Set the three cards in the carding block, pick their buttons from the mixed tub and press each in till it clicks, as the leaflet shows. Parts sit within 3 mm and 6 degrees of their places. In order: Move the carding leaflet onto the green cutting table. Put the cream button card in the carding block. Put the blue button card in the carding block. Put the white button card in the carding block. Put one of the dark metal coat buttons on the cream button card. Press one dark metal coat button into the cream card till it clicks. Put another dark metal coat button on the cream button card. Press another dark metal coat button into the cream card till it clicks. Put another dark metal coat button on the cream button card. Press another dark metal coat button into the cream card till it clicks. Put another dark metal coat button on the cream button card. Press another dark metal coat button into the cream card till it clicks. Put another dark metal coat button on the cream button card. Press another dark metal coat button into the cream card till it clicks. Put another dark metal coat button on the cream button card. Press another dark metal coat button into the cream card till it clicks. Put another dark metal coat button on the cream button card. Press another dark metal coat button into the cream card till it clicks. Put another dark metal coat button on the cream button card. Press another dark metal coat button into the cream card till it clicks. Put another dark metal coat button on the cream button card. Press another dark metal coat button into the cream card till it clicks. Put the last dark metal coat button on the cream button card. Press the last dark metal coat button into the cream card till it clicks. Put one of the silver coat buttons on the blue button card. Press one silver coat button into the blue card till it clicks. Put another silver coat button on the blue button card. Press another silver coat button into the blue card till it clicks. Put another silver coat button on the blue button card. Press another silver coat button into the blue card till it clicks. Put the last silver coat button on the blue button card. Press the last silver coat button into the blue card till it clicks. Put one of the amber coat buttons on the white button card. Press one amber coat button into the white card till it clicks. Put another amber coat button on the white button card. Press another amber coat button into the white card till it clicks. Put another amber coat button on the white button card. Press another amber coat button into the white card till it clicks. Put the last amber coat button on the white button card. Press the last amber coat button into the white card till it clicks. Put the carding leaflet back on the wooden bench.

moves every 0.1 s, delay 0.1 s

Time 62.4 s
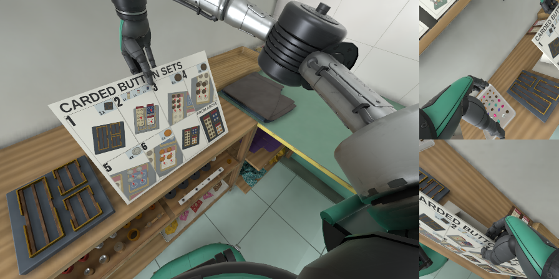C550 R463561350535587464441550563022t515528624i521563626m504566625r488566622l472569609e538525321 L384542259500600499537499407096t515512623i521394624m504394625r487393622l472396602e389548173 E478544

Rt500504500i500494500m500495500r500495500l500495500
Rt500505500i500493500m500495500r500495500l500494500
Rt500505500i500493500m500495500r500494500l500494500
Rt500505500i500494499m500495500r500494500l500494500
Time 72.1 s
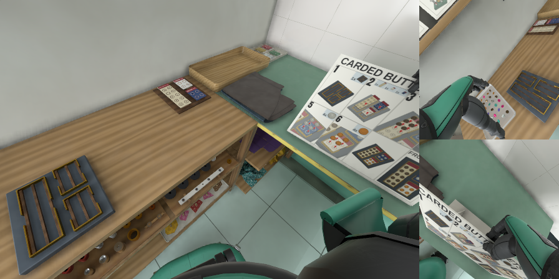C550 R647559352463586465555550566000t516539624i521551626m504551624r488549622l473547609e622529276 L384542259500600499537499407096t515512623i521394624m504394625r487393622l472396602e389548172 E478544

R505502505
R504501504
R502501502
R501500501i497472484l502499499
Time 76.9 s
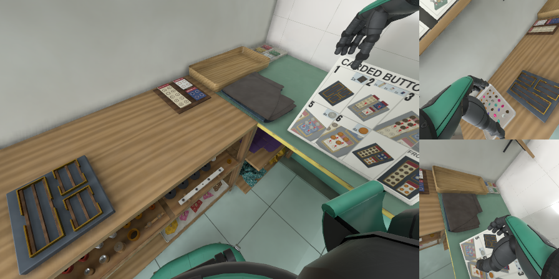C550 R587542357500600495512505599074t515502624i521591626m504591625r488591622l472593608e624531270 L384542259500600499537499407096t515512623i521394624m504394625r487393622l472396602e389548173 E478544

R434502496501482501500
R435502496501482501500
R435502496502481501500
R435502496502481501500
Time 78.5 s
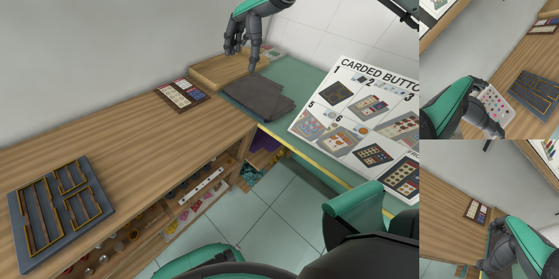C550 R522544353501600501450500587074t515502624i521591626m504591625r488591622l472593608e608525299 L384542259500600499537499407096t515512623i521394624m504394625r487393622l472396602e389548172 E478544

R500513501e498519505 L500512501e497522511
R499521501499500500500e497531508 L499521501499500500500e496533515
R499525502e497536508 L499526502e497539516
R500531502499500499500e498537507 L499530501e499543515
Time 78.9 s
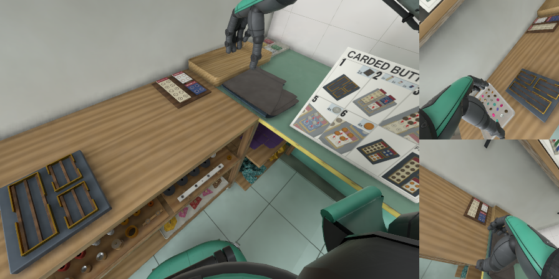C552 R523544351501600500450500587074t515502624i521591626m504591625r488591622l472593608e608525298 L385542257500600499537499407096t515512623i521394624m504394625r487393622l472396602e389549174 E478544

R500527501e499532506 L500526500e499538513
R500524499e499530506 L500524499e498534513
R500523499e499531506 L500523499e497533513
R500524500e499532506 L500524500e497534514
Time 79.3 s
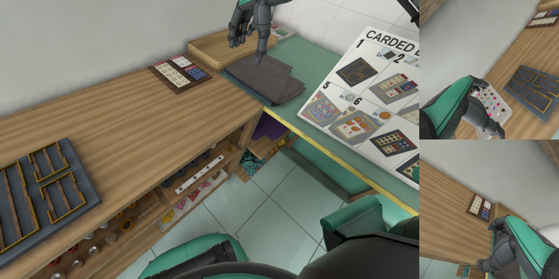C554 R525544347501600499451501587074t515502624i521591626m504591625r488591622l472593608e610527296 L386542253500600499536499407096t515512623i521394624m504394625r487393622l472396602e391554175 E478544

R500522501e498531507 L500522500e496532514
R500522500e498532507 L500522500e496533515
R500520498e498532507 L500522499e496533516
R501516498500500500500e497531508 L501517498e494529516
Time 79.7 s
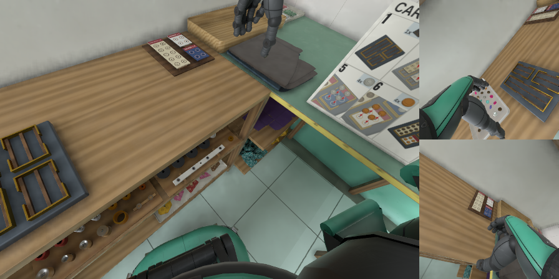C557 R528541341501600500451501587074t515502624i521591626m504591625r488591622l472593608e612528292 L389539248500600499536499407096t515512623i521394624m504394625r487393622l472396602e391555176 E478544

R501508498501500500500e495527510 L501509498e493519513
R500501498e496517507 L501502498e494507506
Re498506504 L500499499500500500500
hold
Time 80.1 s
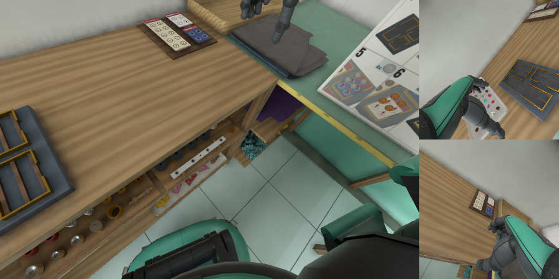C559 R530535336501600501451500587074t515502624i521591626m504591625r488591622l472593608e612530291 L390533244500600499535499406096t515512623i521394624m504394625r487393622l472396602e390555177 E478544

R501501500500500500500 L500500499
hold
hold
Rt500498500i499503500m500491498r500497499
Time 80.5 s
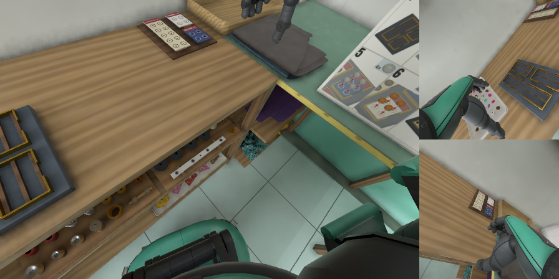C559 R530535337501600501451500587074t515502624i521591626m504591625r488591622l472593608e612530291 L390533245500600499535499406096t515512623i521394624m504394625r487393622l472396602e390555178 E478544

Rt500493500i497508500m500469487r500477494l501488503
Rt500489500i495512499m501458468r501458477l505461496
Rt500488499i495511498m502465456r502455455l507446473
Rr502473453l504461453
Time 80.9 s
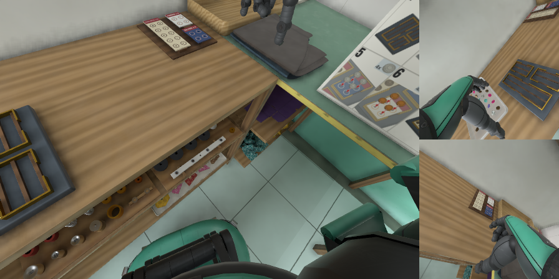C559 R530535337501600501451500587069t515493624i517602625m505553603r488557608l476565609e612530291 L390533245500600499535499406096t515512623i521394624m504394625r487393622l472396602e390555178 E478544

Rm501495484r501491472l502485460
Rm500498493r501499492l499502479
Rm500500495r501500498l501502493
Rr500500498l500501497
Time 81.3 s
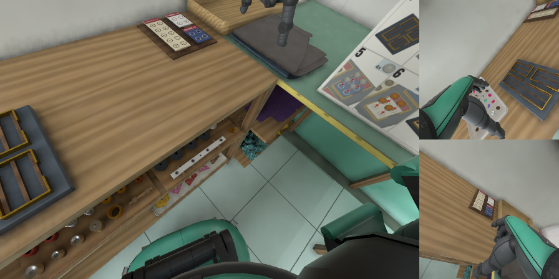C559 R530535337501600501451500587071t515488623i515605624m506544578r490540570l478538564e612530291 L390533245500600499535499406096t515512623i521394624m504394625r487393622l472396602e390555178 E478544

Rm500500499r500500496l501500497
Rr500500498
Rr500500498
hold
R499501499499500501500
R497502497498499502500
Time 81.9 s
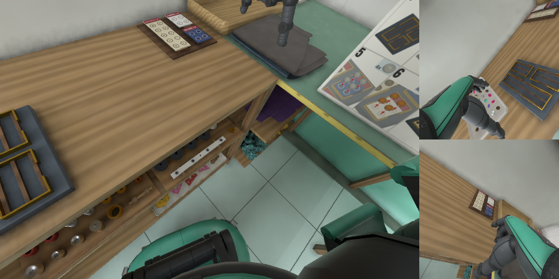C559 R530535337501600501451500587071t515488623i515605624m506543574r490540567l479539559e612530291 L390533245500600499535499406096t515512623i521394624m504394625r487393622l472396602e390555178 E478544

R493504494496498504500
R489507491493497506500
R485509488490497508500
R482511484487496510500
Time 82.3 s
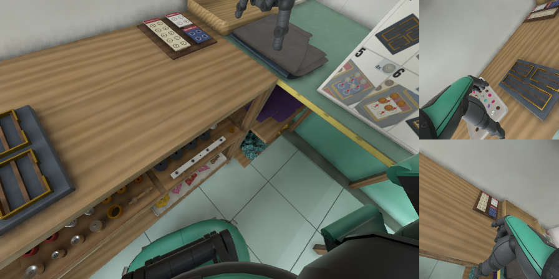C559 R527537334496600495449502586071t515488623i515605624m506543574r490540566l479539559e612530291 L390533245500600499535499406096t515512623i521394624m504394625r487393622l472396602e390555178 E478544

R479510480485496513500
R477509476482496515500
R475506473478497517500
R473502471475498519500
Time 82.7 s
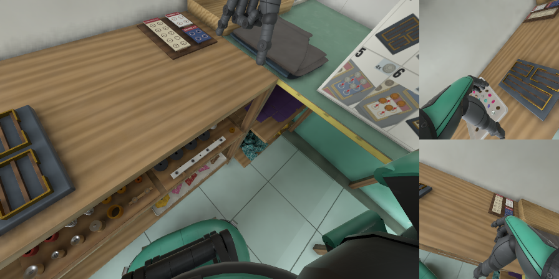C559 R518541326480595474444511582071t515488623i515605624m506543575r490540566l479539559e613532290 L390533245500600499535499406096t515512623i521394624m504394625r487393622l472396602e390555178 E478544

R473497470471500521500
R474491470468501523500
R475485474465504524500
R477478480461507524500
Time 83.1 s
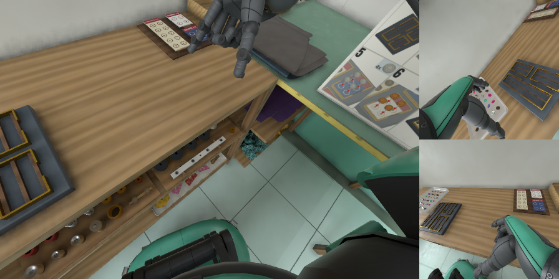C559 R507539312457569441438525574071t515488623i515605624m506543575r490540566l479539559e614534288 L390533245500600499535499406096t515512623i521394624m504394625r487393622l472396602e390555178 E478544

R480473488457509524500
R484470499454512524500e504508492
R489469513451515523500
R494473526448517521500
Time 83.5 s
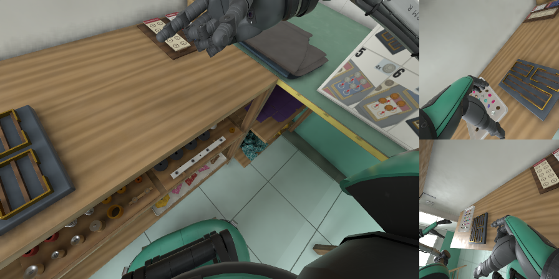C559 R497527306435510425435543562071t515488623i515605624m506543574r490540566l479539559e616537285 L390533245500600499535499406096t515512623i521394624m504394625r487393622l472396602e390555178 E478544

R499480540446519519500
R504492551444521517500
R509507560442522514500
R511520562438522514500
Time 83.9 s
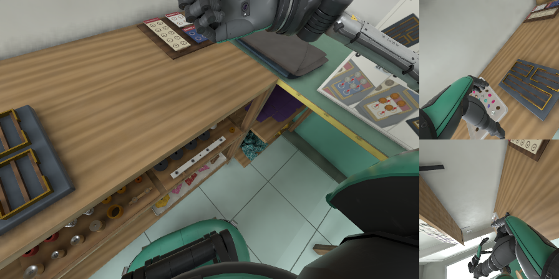C559 R496516322425445462433564538071t515488623i515605624m506543574r490540566l479539559e618539282 L390533245500600499535499406096t515512623i521394624m504394625r487393622l472396602e390555178 E478544

R504522554430518517500
R490516537425510522500
R479509522426504524500
R475511516431503521500
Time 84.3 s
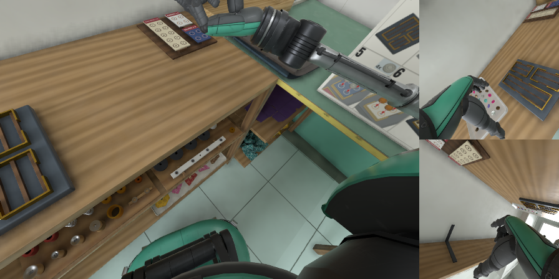C559 R498523347441432543422562491071t515488623i515605624m506543574r490540566l479539559e616545282 L390533245500600499535499406096t515512623i521394624m504394625r487393622l472396602e390555178 E478544

R475515511435503517500 L500500500
R475519503438502513500e478507522
R478521497440503510500e480499522
R490523497442508506500e485491519
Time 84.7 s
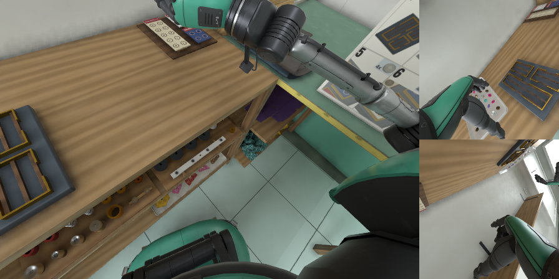C559 R489532354456484589410512458071t515488623i515605624m506543574r490540566l479539559e607551290 L390533245500600499535499406096t515512623i521394624m504394625r487393622l472396602e390555178 E478544

R505525501444513503500e492487514
R519522503448516500500e498483509
R528519501452518498500e502482505
R533515497456519497500e504482502
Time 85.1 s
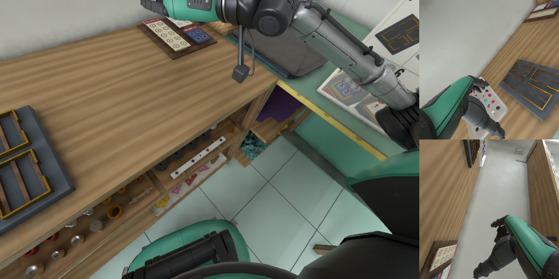C559 R490544353470551581405479478071t515488623i515605624m506543574r490540566l479539559e603547296 L390534245500600499535499406096t515512623i521394624m504394625r487393622l472396602e390555178 E478544

R535509493460519497500e506483499
R534504490464518497500e507485498
R531500487468517497500e506487498
R527498486472515497500e504489499
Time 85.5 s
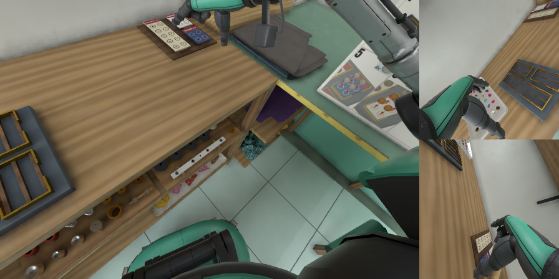C559 R504550350489589544403481516071t515488623i515605624m506543574r490540566l479539559e606540296 L390534245500600499535499406096t515512623i521394624m504394625r487393622l472396602e390555178 E478544

R523495486477513498500
R519495486481510498500
R515495488485508498500
R511495491488506498500
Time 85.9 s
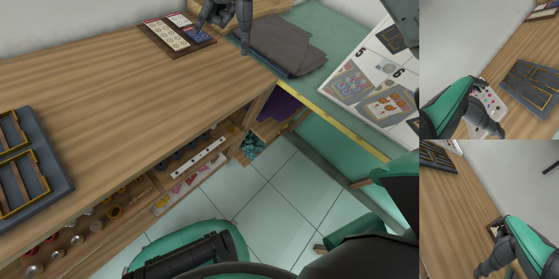C559 R514549342498599512408493539071t515488623i515605624m506543574r490540566l479539559e608536295 L390533245500600499535499406096t515512623i521394624m504394625r487393622l472396602e390555178 E478544

R508497494492504498500
R504498496
hold
R500499500500500500500
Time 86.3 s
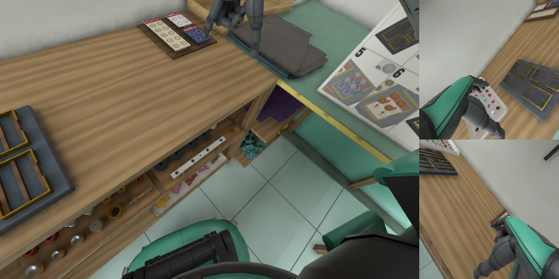C559 R518548339500600500411500545071t515488623i515605624m506543574r490540566l479539559e608535295 L390533245500600499535499406096t515512623i521394624m504394625r487393622l472396602e390555178 E478544

hold
R500500500
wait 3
E507492
E527470
E550444
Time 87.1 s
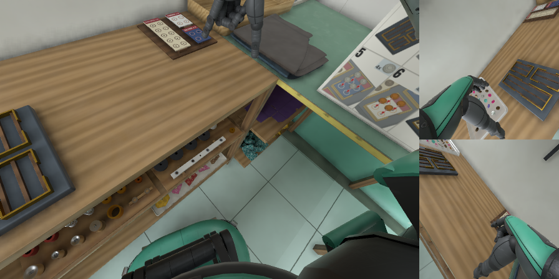C559 R518548339500600500411500545071t515488623i515605624m506543574r490540566l479539559e608535294 L390533245500600499535499406096t515512623i521394624m504394625r487393622l472396602e390555178 E478544

E564429
E557436
hold
hold
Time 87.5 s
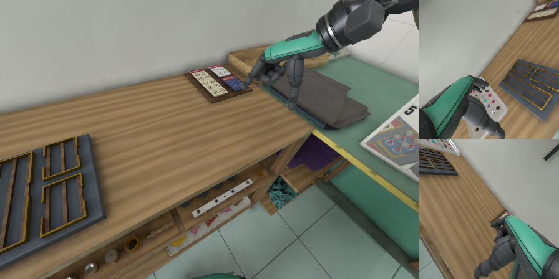C547 R540552330500600500422500563071t515488623i515605624m506543574r490540566l479539559e620539268 L396537264500600499515499401096t515512623i521394624m504394625r487393622l472396602e382559198 E491530

hold
hold
hold
hold
hold
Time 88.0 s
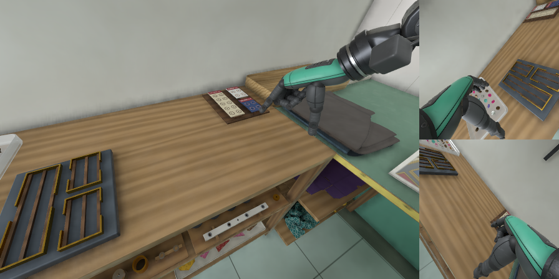C543 R546553327500600500426500567071t515488623i515605624m506543574r490540566l479539559e622540260 L398539269500600499509499400096t515512623i521394624m504394625r487393622l472396602e380560204 E494526

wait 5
B501497506
B502490517
B504482531
B506474544
B509468556
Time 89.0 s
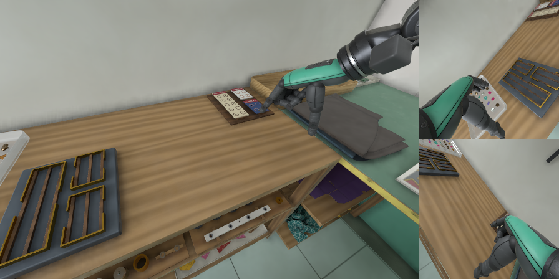C543 R546553327500600500426500567071t515488623i515605624m506543574r490540566l479539559e622540260 L398539269500600499509499400096t515512623i521394624m504394625r487393622l472396602e381560204 E494526

B511463566
B512459573
B512456578
B513455580
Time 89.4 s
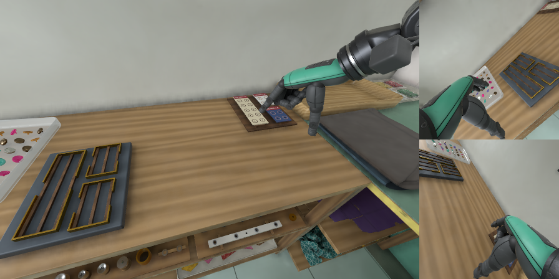C543 R546553327500600500426500567071t515488623i515605624m506543574r490540566l479539559e622540260 L398539269500600499509499400096t515512623i521394624m504394625r487393622l472396602e381560204 E494526

B513455580
B513457576
B511460570
B510465562
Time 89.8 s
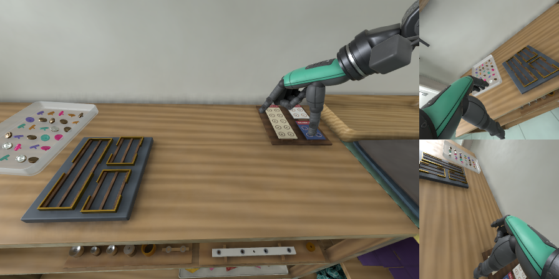C543 R546553327500600500426500567071t515488623i515605624m506543574r490540566l479539559e621540260 L398539269500600499509499400096t515512623i521394624m504394625r487393622l472396602e380560204 E494526

B508470553
B506477540
B503485526
B501493512
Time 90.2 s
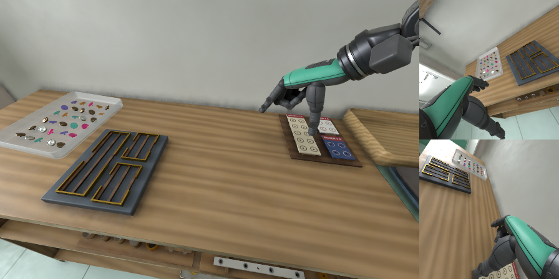C543 R546553327500600500426500567071t515488623i515605624m506543574r490540566l479539559e621540260 L398539269500600499509499400096t515512623i521394624m504394625r487393622l472396602e380560204 E494526

hold
hold
hold
hold
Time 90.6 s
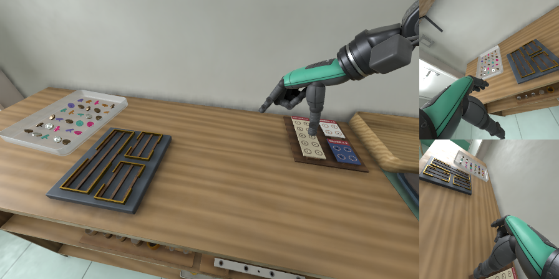C543 R546553327500600500426500567071t515488623i515605624m506543574r490540566l479539559e622540260 L398539269500600499509499400096t515512623i521394624m504394625r487393622l472396602e381560204 E494526

hold
hold
hold
hold
hold
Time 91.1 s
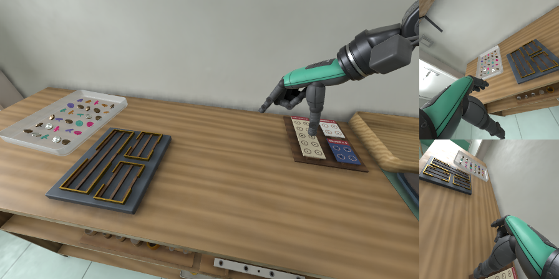C543 R546553327500600500426500567071t515488623i515605624m506543574r490540566l479539559e622540260 L398539269500600499509499400096t515512623i521394624m504394625r487393622l472396602e380560204 E494526

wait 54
R505502503500498500500t500507502i500498501
R511506507500495500500t500510502i500493502
R520512512500491500500t500509501i500489501
R527517517500488500500i500488501
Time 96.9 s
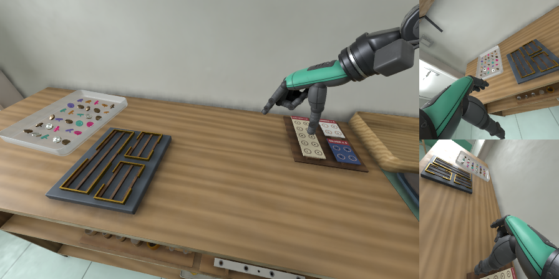C543 R549555328500600500423500563062t515495625i515601625m506543574r490540566l479539559e622540260 L398539269500600499509499400096t515512623i521394624m504394625r487393622l472396602e380560204 E494526

R535522523500484501500t500503500i500496500
R540526526500481501500t500504500i500497500
R543528528500480500500t500504500i500496500
R543527528500481500500t501515501i501484501m500500497r500500498l500500498
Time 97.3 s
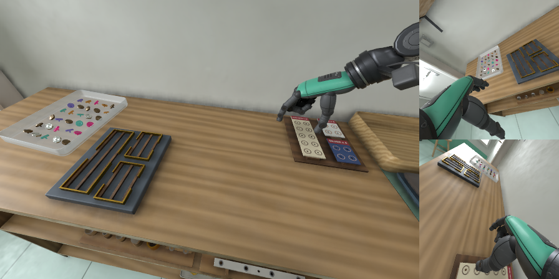C543 R564564338499600500410499544052t515501625i515592626m506543574r490540566l479539559e622543259 L398539269500600499509499400096t515512623i521394624m504394625r487393622l472396602e380560204 E494526

R538524525500483500500t500501500i500499500m500500499r500500499l500500501
R532520521501485500500i500504500m500500501l500500501
R523514515501489499500m500500502r500500501
R515509509500493499500
